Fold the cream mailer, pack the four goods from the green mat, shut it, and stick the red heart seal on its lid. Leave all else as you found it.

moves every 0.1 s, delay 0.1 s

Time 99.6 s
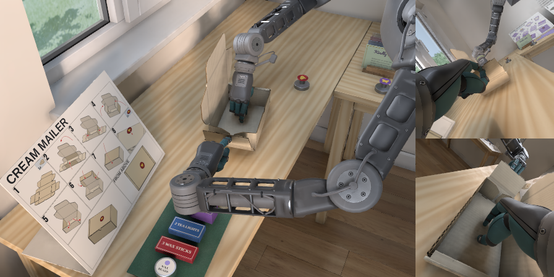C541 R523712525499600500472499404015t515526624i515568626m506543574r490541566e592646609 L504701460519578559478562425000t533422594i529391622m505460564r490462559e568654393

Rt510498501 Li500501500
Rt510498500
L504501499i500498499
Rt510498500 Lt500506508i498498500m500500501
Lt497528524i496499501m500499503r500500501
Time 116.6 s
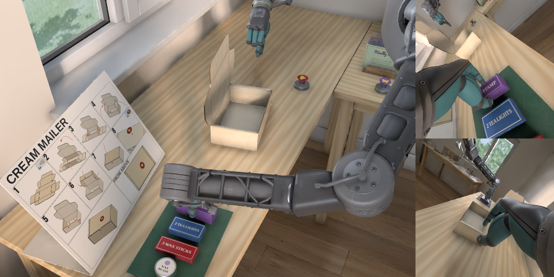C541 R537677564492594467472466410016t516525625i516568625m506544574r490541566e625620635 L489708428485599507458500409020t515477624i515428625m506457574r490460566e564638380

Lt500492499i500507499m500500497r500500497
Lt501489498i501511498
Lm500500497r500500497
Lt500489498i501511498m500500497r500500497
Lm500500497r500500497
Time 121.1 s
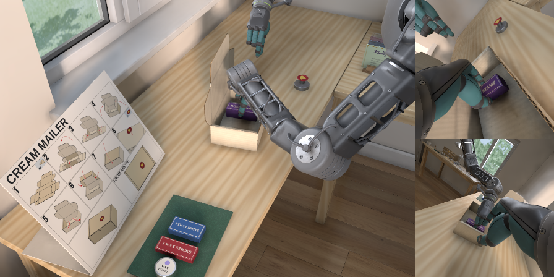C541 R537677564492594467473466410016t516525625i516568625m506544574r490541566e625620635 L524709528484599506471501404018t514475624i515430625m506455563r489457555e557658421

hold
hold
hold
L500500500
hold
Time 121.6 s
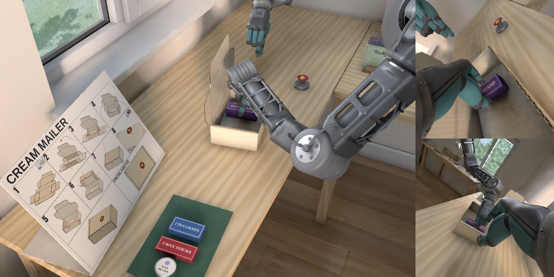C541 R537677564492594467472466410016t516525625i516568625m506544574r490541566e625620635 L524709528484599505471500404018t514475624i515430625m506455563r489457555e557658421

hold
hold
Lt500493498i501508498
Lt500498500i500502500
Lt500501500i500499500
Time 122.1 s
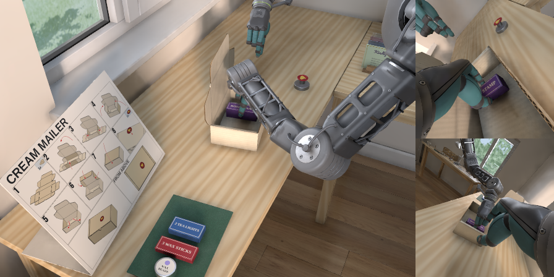C541 R537677564492594467472466410016t516525625i516568625m506544574r490541566e625620635 L524709528484599505471500404019t514476624i515429625m506455563r489457555e557658421

Lt500503500i500496500
Lt500506500i500495500m500500501r500500501
Lt500517500i500485500m500501505r500502505
Lt500513500i500489500m500502507r501502507
Lt501508500m500501507r501502508
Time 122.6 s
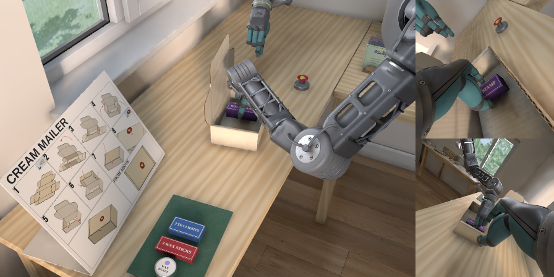C541 R537677564492594467472466410016t516525625i516568625m506544574r490541566e625620635 L524709528484599505471500404035t514487625i514418626m506456566r489458558e557658421

Lm500500506
Lr500500504
Lr500500502
L500501500m500500501
L500500500
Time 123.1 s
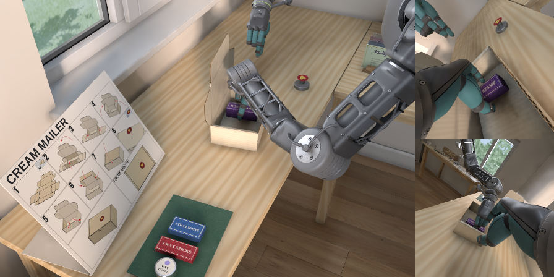C541 R537677564492594467472466410016t516525625i516568625m506544574r490541566e625620635 L524709528484599505471500404041t515491625i515415625m506457573r490460566e557658421

L500493500
L500482500
L500469500
L499462496500499500500
L495466480499496500500
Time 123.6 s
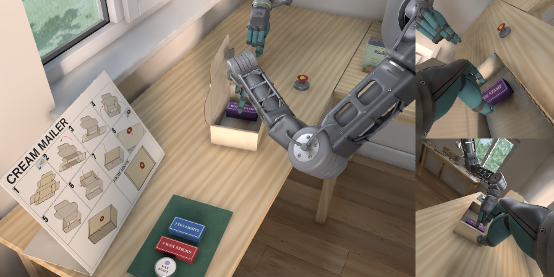C541 R537677564492594467473466410016t516525625i516568625m506544574r490541566e625620635 L524700528484599506471501404041t515491625i515415625m506457574r490460566e555657420

L489475461499493500500
L486487447500490500500
L484495441500489500500
L483499439500489500500
L482499439500489500500
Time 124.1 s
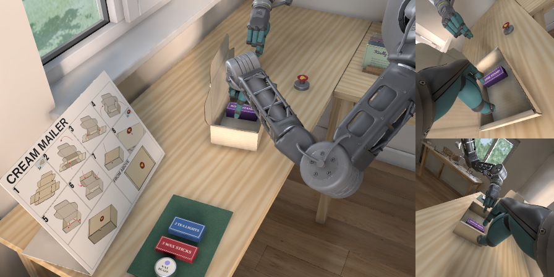C541 R537677564492594467472466410016t516525625i516568625m506544574r490541566e625620635 L517691501483598502488500401041t515491625i515415625m506457574r490460566e560650397

L482499439500489500500
L482499440500489500500
L481500440500489500500
L479501441500489500500
L478502441499490500500
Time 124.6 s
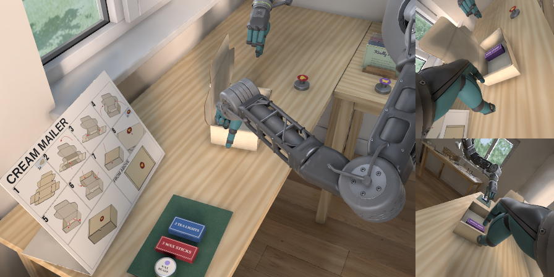C541 R537677564492594467472466410016t516525625i516568625m506544574r490541566e625620635 L507690470483598499508500400041t515491625i515415625m506457574r490460566e571638376

L476503442499490500500
L475505442500490500500
L474505442500491500500
L474505442500491500500
L474505443500491500500
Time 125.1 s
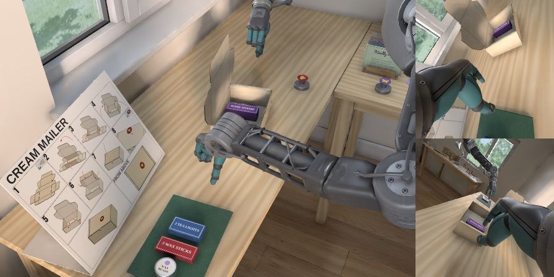C541 R537677564492594467472466410016t516525625i516568625m506544574r490541566e625620635 L495692439483598496525500403041t515491625i515415625m506457574r490460566e577626366

L474505443500490500500
L474506442499490500500
L474505442499491500500
L474505443500491500500
L474505443500491500500
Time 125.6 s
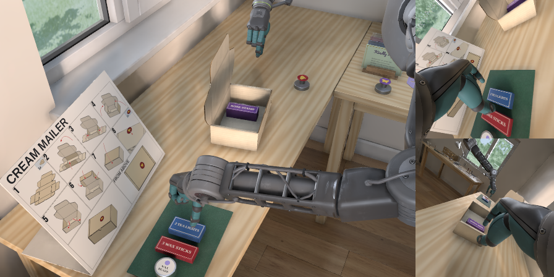C541 R537677564492594467472466410016t516525625i516568625m506544574r490541566e625620635 L483695411484599493539500408041t515491625i515415625m506457574r490460566e579623364

L475507445499491500500
L480516455499492500500
L485521468500494500500
L493517484
hold
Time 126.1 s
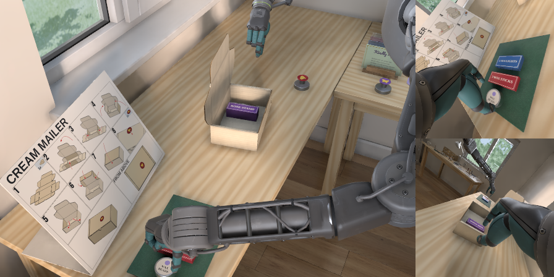C541 R537677564492594467472466410016t516525625i516568625m506544574r490541566e625620635 L473703388486599492551500414041t515491625i515415625m506457574r490460566e575630369

hold
hold
L500507499
L501513498
L501515499
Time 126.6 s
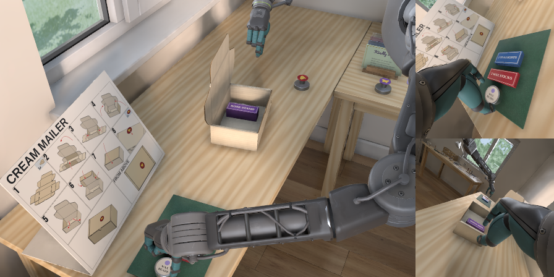C541 R537677564492594467472466410016t516525625i516568625m506544574r490541566e625620635 L473705387486599491551500414041t515491625i515415625m506457574r490460566e574631370

L500513500
L500513500
L500511500
L500507500
hold
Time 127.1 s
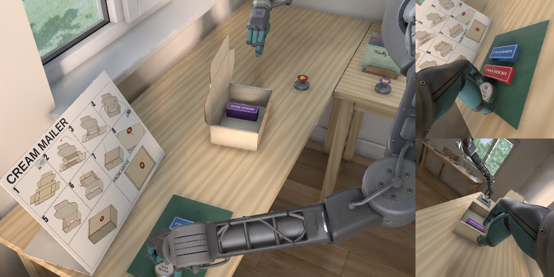C541 R537677564492594467472466410016t516525625i516568625m506544574r490541566e625620635 L473711387486599491551500414041t515491625i515415625m506457574r490460566e573634372

hold
hold
Lt500497500i501505500
hold
Li500505500
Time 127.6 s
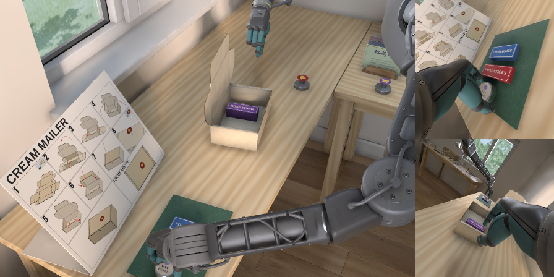C541 R537677564492594467472466410016t516525625i516568625m506544574r490541566e625620635 L473711387486599491551500414038t515490625i515417625m506457574r490460566e573634372

Lt500497500i500505500
Li500505500
Lt500497500i500505500
Lt500497500i500505500
Lt500496500i500505500
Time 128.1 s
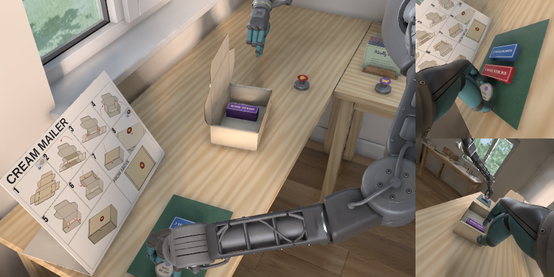C541 R537677564492594467472466410016t516525625i516568625m506544574r490541566e625620635 L473711387486599491551500414031t515487625i515424625m506457574r490460566e573634372

Lt500498500i500502500
Lt500493499i500506499m500500498r500500498
Lt501488498i501510498m500500497r500500497
Li501511498m500500497
Lt500487498i501513498m500500497r500500497
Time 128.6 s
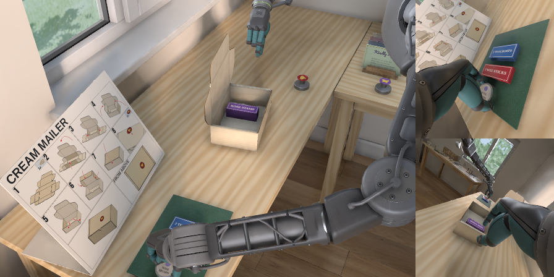C541 R537677564492594467472466410016t516525625i516568625m506544574r490541566e625620635 L473711387486599491551500414029t515485624i515426625m506457571r490460563e573634372

Lm500500497r500500497
Lm500500497
Lm500500497r500500497
hold
Lm500500497r500499497
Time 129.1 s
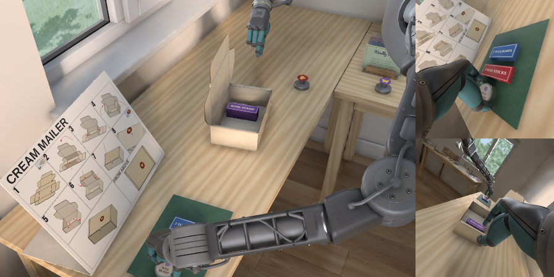C541 R537677564492594467472466410016t516525625i516568625m506544574r490541566e625620635 L473711387486599491551500414029t515485624i514426625m506457567r490460559e573634372

hold
hold
L500499500m500499498r500499499
L500493500e501492495
L500484500
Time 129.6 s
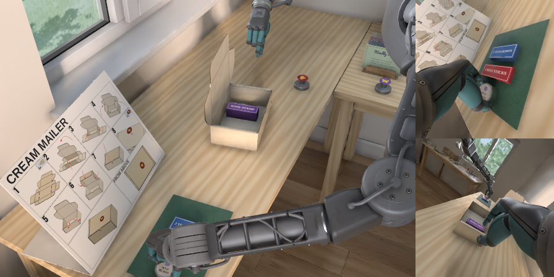C541 R537677564492594467472466410016t516525625i516568625m506544574r490541566e625620635 L473710387486599491551500414029t515485624i514426625m506456563r490458557e573633371

L501470501m500499499r500499499
L504462507500501500500
L511468525500504500500
L519481543500507500500
L525491554500509500500
